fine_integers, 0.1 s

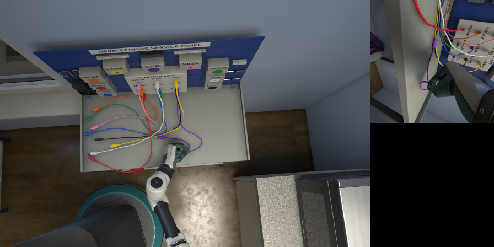R 288 -535 38, 1 -84 -54, 99 7 -8, 0, tips 16 42 124, 17 51 125, 6 45 63, -10 43 56, -22 42 51. Base. Camera 185 -498 1270, 17 -5 -98, -30 -95 0
28750,-53470,3762,15385,17180,-9207,0,1569,4154,12415,1734,5076,12549,645,4521,6254,-997,4331,5572,-2189,4166,5083,0,0,0

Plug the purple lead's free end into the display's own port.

29084,-57453,3587,15991,16731,-9586,0,1726,6179,11529,2045,2964,11576,666,4500,6316,-1010,4357,5559,-2150,4167,5078,-3,-10,1
